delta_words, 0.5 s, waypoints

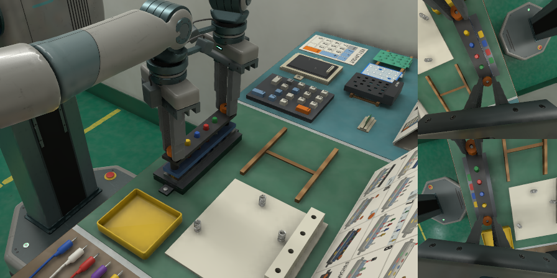R -68 528 616, 0 100 0, 56 0 -83, 25. L 41 528 765, 0 100 0, -64 0 77, 25. Base. Camera 622, 0 63 77, 100 0 0

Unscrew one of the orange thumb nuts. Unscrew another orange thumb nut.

R left 1 down 1 away 1 tipaway 0 close 25 L left 2 ccw 5 close 25 B500500500
